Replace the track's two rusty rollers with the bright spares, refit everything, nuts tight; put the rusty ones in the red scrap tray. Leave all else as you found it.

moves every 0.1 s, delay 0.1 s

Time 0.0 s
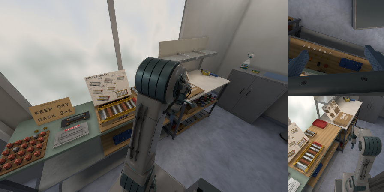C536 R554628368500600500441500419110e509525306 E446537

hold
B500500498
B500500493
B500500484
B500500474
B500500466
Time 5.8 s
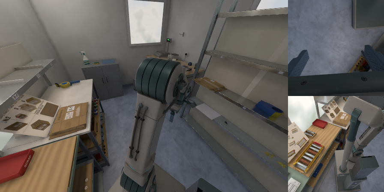C536 R553628368500600500441500419110e507525307 E446537

B515501584
B516501586
B516501585
B515501584
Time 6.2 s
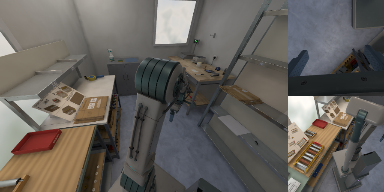C536 R553628369500600500441500419110e509525306 E446537

B514501580
B513501573
B511501564
B510501555
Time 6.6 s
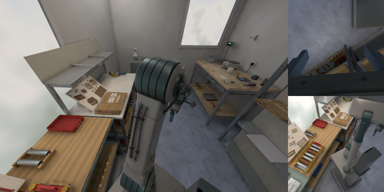C536 R553628368500600500441500419110e508525307 E446537

R501499499 B508501544
B506500532
B503500518
R502500499
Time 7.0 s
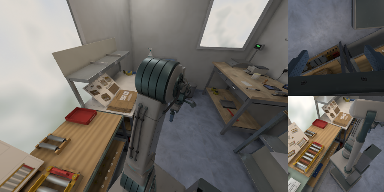C536 R553628368500600500441500419110e509525306 E446537

hold
hold
hold
hold
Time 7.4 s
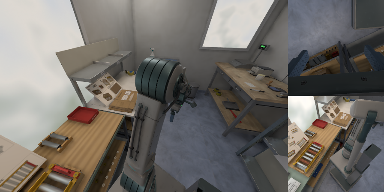C536 R554628368500600500441500419110e509525306 E446537

E503501
E519503
E547507
E582512
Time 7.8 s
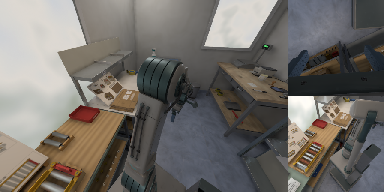C537 R561627365500600500436500423110e513525306 E449537

E614517
E640522
E655524
E658525
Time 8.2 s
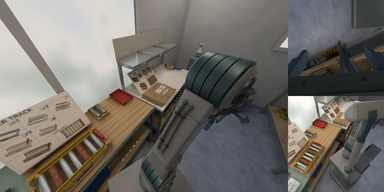C541 R618626319500600500407500464110e548524291 E478542

E650523
E631520
E601516
E565510
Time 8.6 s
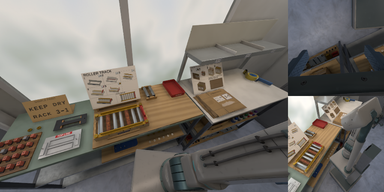C546 R646625242500600500402500520110e571522256 E511547

hold
hold
hold
hold
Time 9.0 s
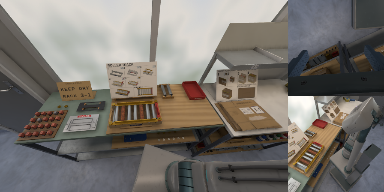C547 R646624225500600500405500531110e574522248 E518548

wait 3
R500500501
R502501505
R504502511500501500500
R507502518500502500500
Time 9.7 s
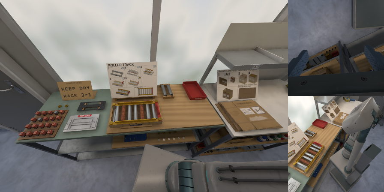C547 R647625227500600500405500532110e574522249 E518548

R508503524501502499500
R509504532501503499500
R510506539501504499500
R511507548501504499500
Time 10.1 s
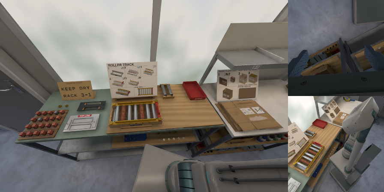C547 R651626239501600501407501536110e576523251 E518548

R509508554502504499500
R506508560502505500500
R503509566502505500500
R500510572502506500500e506503523
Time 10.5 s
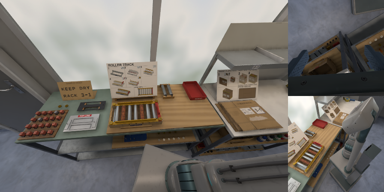C547 R654630262502600503409500542110e579524257 E518548

R493510577503506500500e504503526
R487511581503507500500
R480511583503507501500
R472512584503507502500
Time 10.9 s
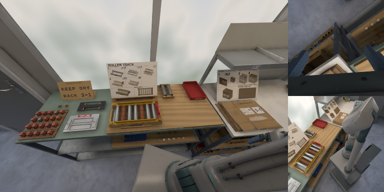C547 R650634290502600506413499549110e580525265 E518548

R464512585503508502500
R456512584503508502500
R449512581503508503500
R443511577502507503500
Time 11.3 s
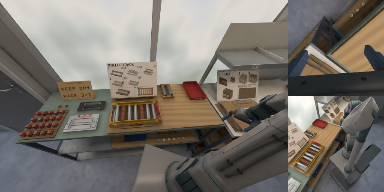C547 R635638324500600509419495558110e579526276 E518548

R441509572500505503500
R438506568498503502500
R435506562497502502500
R432506557497502501500
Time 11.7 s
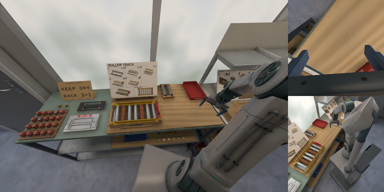C547 R611642353497600508423493563110e574529289 E518548

R429506550497502501500
R427506544497503500500
R427505537498503499500
R428505531498502499500e475508521
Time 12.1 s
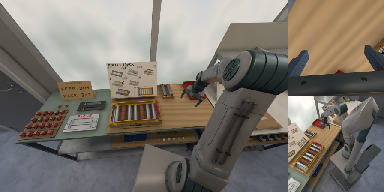C547 R582644372497600503425495566110e565532302 E518548

R430505525499502499500
R434505520499502500500
R438505515499502499500
R443504510499502499500
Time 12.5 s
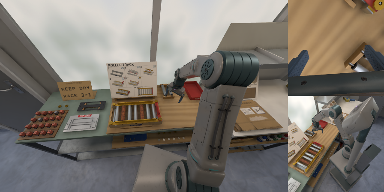C547 R555646382498600501427498569110e554535309 E518548

R449504507500502499500e481506509
R456503505500502500500
R464503503
R471502502500501500500
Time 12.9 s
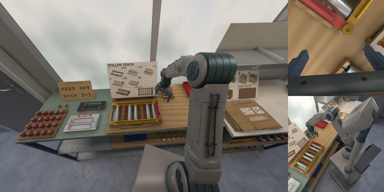C547 R535648384499600500429499571110e546538313 E518548

R478501500
R487501500
R495500500
R499500500
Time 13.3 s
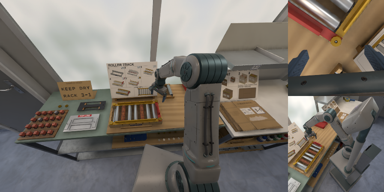C547 R527648385500600500430500571110e541539314 E518548

hold
hold
R499506498500500499460
R498512497500500499460
R497516497500500500460
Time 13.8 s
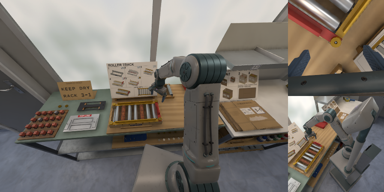C547 R526651384500600500430500571074e541539315 E518548

R499517498500500500460
R500517499
R500516499
R500514500
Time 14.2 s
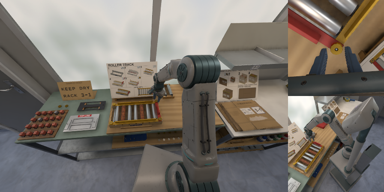C547 R526657384500600500430500571034e540542318 E518548

R500511500
hold
R500502500
hold
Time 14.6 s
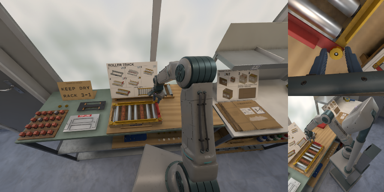C547 R526660384500600500430500571034e540543319 E518548

R501500500500500500466
hold
hold
hold
R501500499500494500500
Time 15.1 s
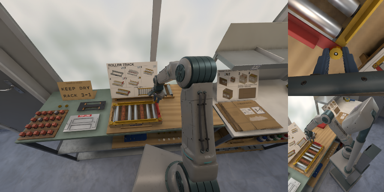C547 R526660384500600500430500571025e540543319 E518548

R501500499500483500500
R501500499500467500500
R501500499499452500500
R501500499499443500500
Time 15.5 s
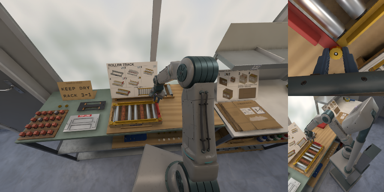C547 R526660384500600500416500554024e542543320 E518548

R501500499499440500500
R501500499499440500500e525505504
R501500499499440500500
R501500499500439500500
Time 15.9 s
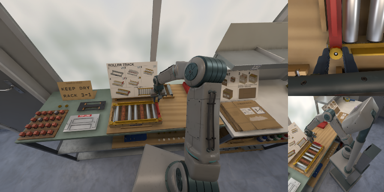C547 R526660384500600500403500477024e550545321 E518548

R501500499500439501500
R501500499499440500500
R501500499499440500500
R501500499499439500500
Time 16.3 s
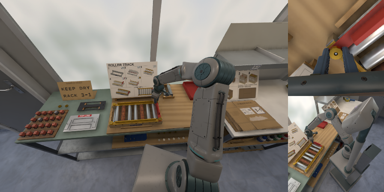C547 R526660384500600500461500408024e561548323 E518548

R501500499500439500500
R501500499500440500500
R501500499499440500500
R501500499499440500500
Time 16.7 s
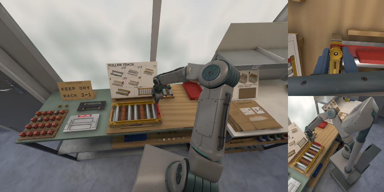C547 R526660384500600500542500409024e569552324 E518548

R501500499499440500500e523516505
R501500500500446500500
R500500500500457500500
R500500500500472500500
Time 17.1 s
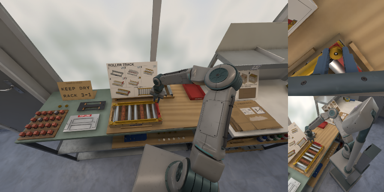C547 R526660384500600500594500465024e576558326 E518548

hold
hold
hold
R500500500500501500510
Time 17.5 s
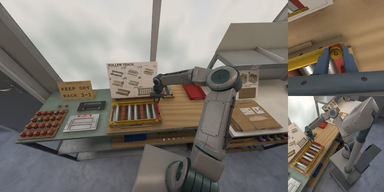C547 R526660384500600500598500482024e577558326 E518548

R500500499500504500507
R500500499500515500500
R500500499500527500500
R500500500500542500500
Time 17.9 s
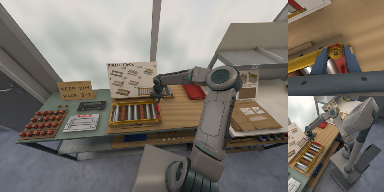C547 R526660384500600500597500474031e576558326 E518548

R500500500500553500500
R500500500500559500500
R500499500500560500500
R501499500500561500500e482490496
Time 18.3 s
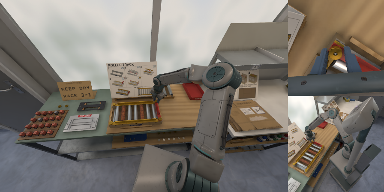C547 R526660384500600500559500419031e570553325 E518548

R501499500500561500500
R500500500500560500500
R500500500500560500500
R500500500500560500500
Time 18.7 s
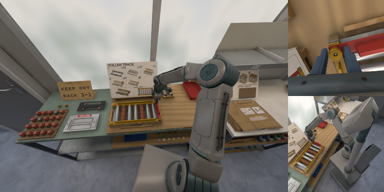C547 R526660384500600500470500405031e560547322 E518548

R501500500499560500500
R501499500500560500500
R500500500500560500500
R500500500500560499500
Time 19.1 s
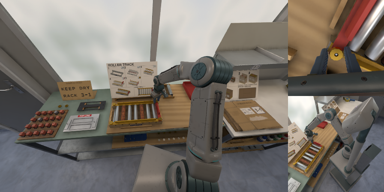C547 R526660384500600500409500459031e551545321 E518548

R500500500500560500500
R500500500500560500500
R501499500500560500500e484497498
R501499500500560500500
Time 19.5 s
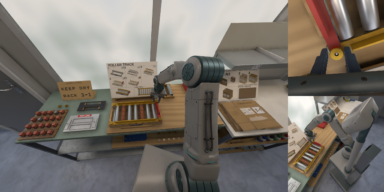C547 R526660383500600500405500530031e545543320 E518548

R501500500500560500500
R500500500500560500500
R499500500500560500500
R499500500500560500500
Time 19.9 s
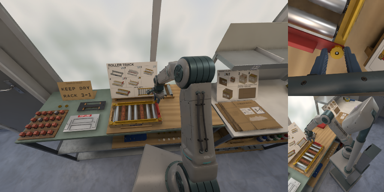C547 R526660384500600500468500595031e535543319 E518548

R500500500500560499500
R500500500500560499500
R500500500500558500500
R500500500500549500500
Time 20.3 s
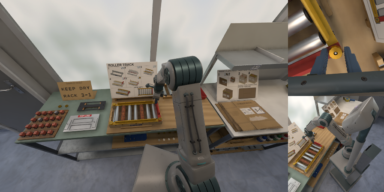C547 R526660384500600500549500587031e527544318 E518548

R501499500500537500487
R500500500500520500500
R502500501501504500500
R502500500501487500500
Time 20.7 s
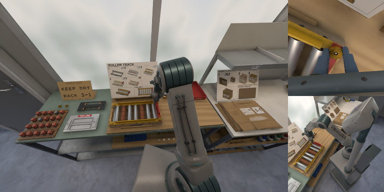C547 R526660384500600499581501558025e524544317 E518548

R502500500500473500500
R501500500500457500500
R501500500500446500500e521498503
R501500500500440500500
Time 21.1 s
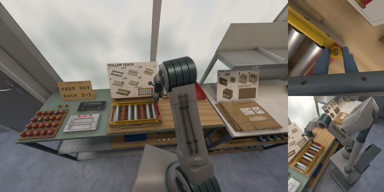C547 R526660384500600500550500587025e529544318 E518548

R501500500500439500500
R501500500500439500500
R501500500500439500500
R501500499500440500500
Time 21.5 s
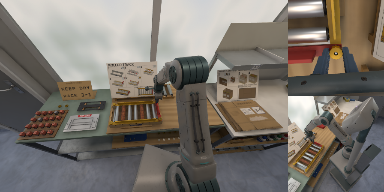C547 R526660384500600500469500595025e537543319 E518548

R501500499500440500500
R501500499500439500500
R501500499499439500500
R501500499499440500500
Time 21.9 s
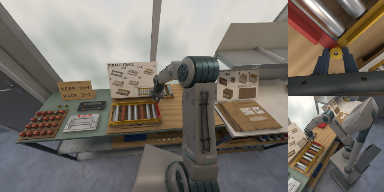C547 R526660384500600500413500550025e543543320 E518548

R501500498499440500500e524504504
R501500498500439500500
R501500498500439500500
R502500498499440500500
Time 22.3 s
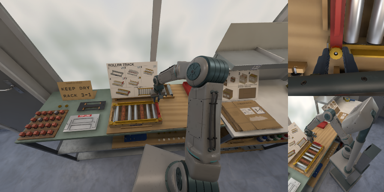C547 R526660384500600500405500469025e551545321 E518548

R502500498499440500500
R502500498499440500500
R502500499500440500500
R502500499500439500500
